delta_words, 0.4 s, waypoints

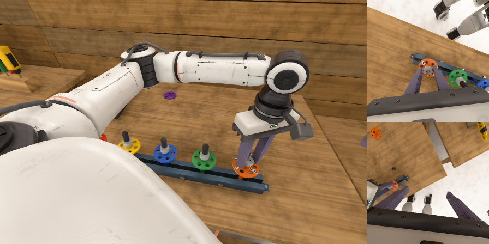R 373 221 148, 0 100 0, 66 0 -75, 128. L 179 390 276, 0 100 0, -96 0 -29, 37. Base. Head 49 42. Camera 514, 0 67 74, 100 0 0

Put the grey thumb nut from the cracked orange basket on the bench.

R right 0 L right 0 cw 48 B500500500
